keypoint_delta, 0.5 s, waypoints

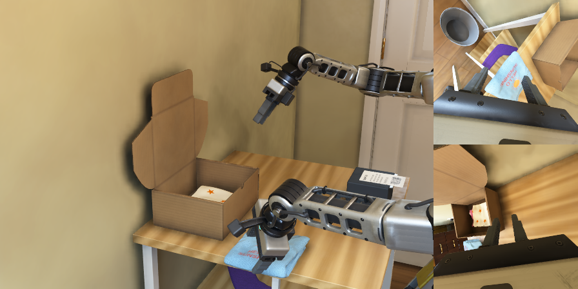R 125 448 1461, -55 83 -8, 39 34 86, 26. L 79 580 954, -24 82 53, -9 -56 82, 74. Base. Camera 652, 0 34 94, 100 0 0

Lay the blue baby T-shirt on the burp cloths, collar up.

R500500500 L471575428566386553527445619 B500500500
